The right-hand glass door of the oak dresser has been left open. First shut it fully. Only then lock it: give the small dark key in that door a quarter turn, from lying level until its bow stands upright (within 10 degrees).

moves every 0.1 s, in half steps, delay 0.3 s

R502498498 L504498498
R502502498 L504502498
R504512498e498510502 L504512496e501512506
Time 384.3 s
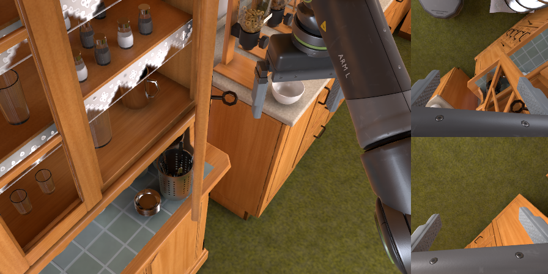C550 R705752471500600500401500483110e725722404 L541618362500600500401500484110e565597301

R504526498e498526502 L504526496e503526508
R502538498e498536502 L504538498e503536508
R502546498e498540500 L504546498e498542504
R502550498e498542500 L504550498e496544502
R502544498e498538502 L504542496e500540504
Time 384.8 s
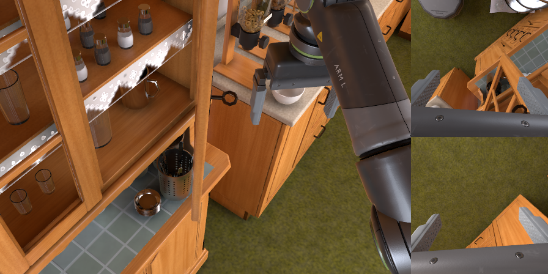C550 R705756471500600500401500484110e725725404 L541622362500600500401500484110e564600301

R502538498e498536502 L504536496e503536506
R504536498e498536502 L506536495e503536508
R504536498e498536504 L506538497e503538508
R502540498e498538502 L504540498e503538508
R502538498e498536502 L504538498e503538508
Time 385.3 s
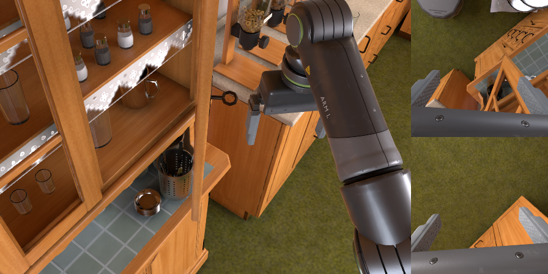C550 R705769471500600500401500484110e725737404 L540635362500600500401500484110e564612300

R502538498e498536502 L504538498e503536508
R502538498e498536502 L504538496e503536506
R502536498e498536504 L504536496e503536508
R502532498e498534504 L504532496e507534509
R502522498e499530506 L504522498e509528513
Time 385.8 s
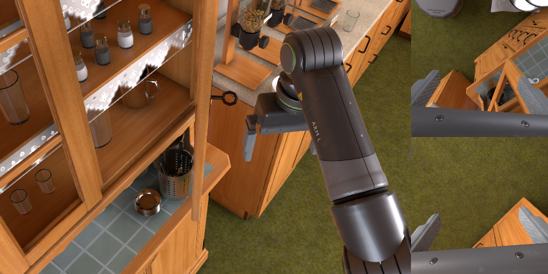C550 R705780471500600500401500484110e725748404 L541647362500600500401500484110e564623300

R504510498e501514506 L504510498e507514511
hold
hold
hold
hold
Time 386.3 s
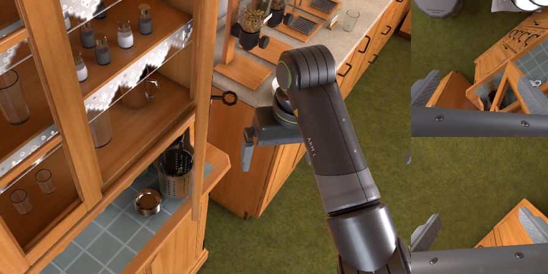C550 R705787471500600500401500483110e725757405 L541653362500600500401500484110e565632301

L495498494503502510487
L487496491504502520475
L481492486505504528500
L476492482505506534462
L474490480505506536500
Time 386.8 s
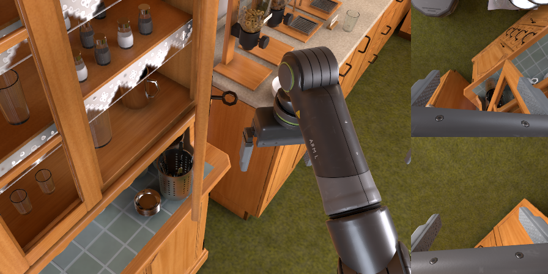C550 R705787471500600500401500483110e725757405 L539653361495600501401495484110e565632300

L474488482505506536460
L475484486505504538500
L475482488505504538460
L477480488503504538467
L479478490501504536470
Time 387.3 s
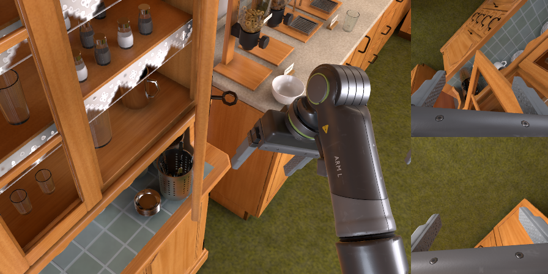C550 R705787470500600500401500484110e725757405 L532650357464593507407465488087e565634291

L481476494501504536500
L484474495501504538500
L486472497499502538500
L486470501499502538500
L486468505499502538500
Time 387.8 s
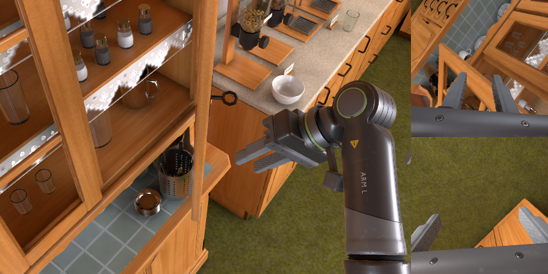C550 R705787470500600500401500484110e725757405 L525645356434574511425435490035e564637285

L489468507499502536500
L489468513497502536500
L490468517497502536500
L488468523497502536500
L487470531497502538500
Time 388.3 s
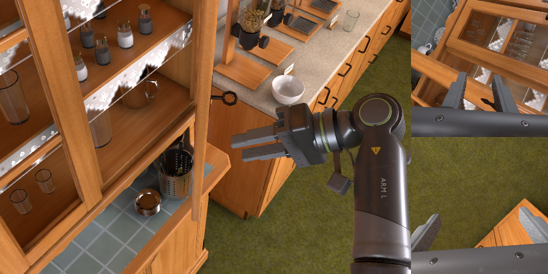C550 R705787471500600500401500484110e725757405 L521637357414549512450414492035e564638283

L486476539495502537500
L484482548495504533500
L482488548496506526500
L482494544496506520500
L483496534497504512500
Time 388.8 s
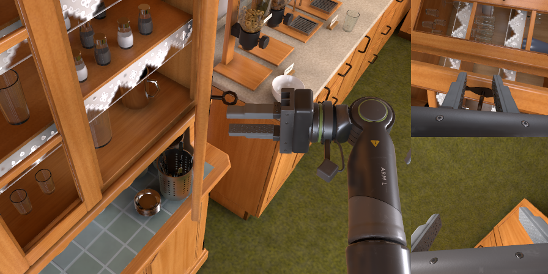C550 R705787470500600500401500484110e725757405 L516629367402514513486401497035e564636287

L488496521499502508500
L497496508
L502498500
hold
hold
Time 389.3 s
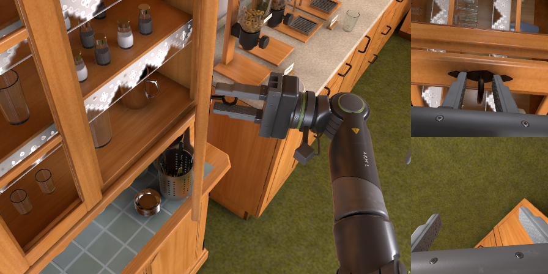C550 R705787471500600500401500483110e725757404 L511628377401500516500400500035e563634295

hold
hold
L506498495
L507496493
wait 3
L502498498500500500464
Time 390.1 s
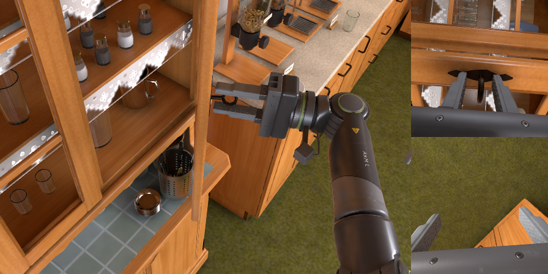C550 R705787471500600500401500484110e725757405 L511628377401500516500400500035e563634295

hold
hold
hold
hold
hold
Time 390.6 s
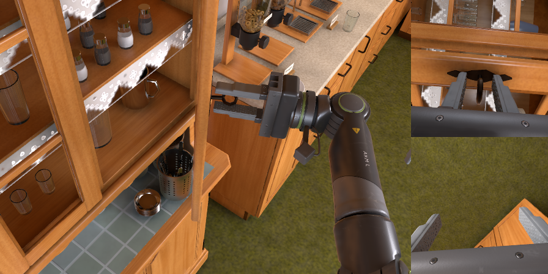C550 R705787471500600500401500484110e725757405 L511627377401500516500400500035e563634295

hold
L492500497500502500500
L478498496500506500500
L456498498500508500500
L438498500500508500500
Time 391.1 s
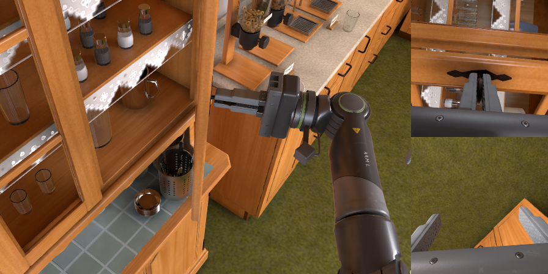C550 R705787471500600500401500484110e725757405 L511627377401500516500400500006e563634295

L424498503500510500500
L418498507500512500500
L419498511500514500500
L423498515500516500500
L427498519500518500500
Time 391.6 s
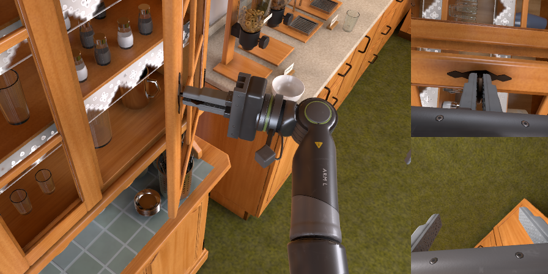C550 R705787470500600500401500483110e725757405 L495627378404500526500400500007e549647294

L432498520500518500500
L438498522500518500500
L448500521500518500500
L458500520500516500500
L467500517500514500500
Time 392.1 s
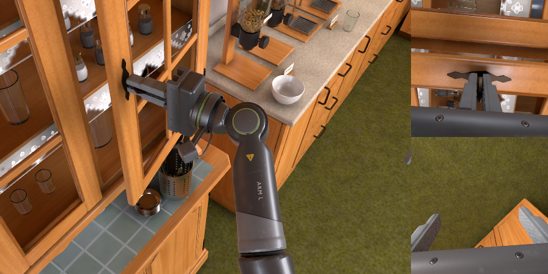C550 R705787470500600500401500484110e725757405 L474627384409500542500400500007e538661297

L473500515500510500500
L479500512500508500500
L485498507500504500500
L490498505500502500500
R502498498 L494498503
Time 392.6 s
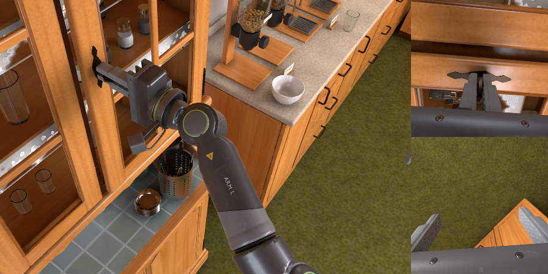C550 R705787470500600500401500484110e725757404 L460627392418500557500400500006e540656302

hold
L496498500
hold
hold
L496498500513500491500
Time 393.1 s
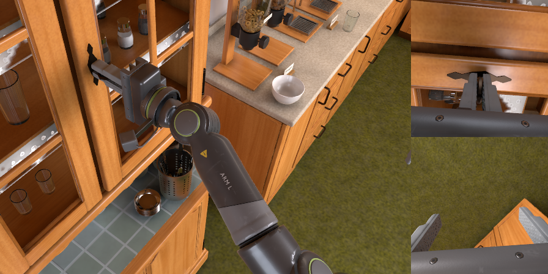C550 R705787470500600500401500483110e725757405 L458627393419500558500400500006e542653305

L498498500528500479500
L498498500553500463500
L498498500575500447500
L498498500585500440500
L498498500587500438500
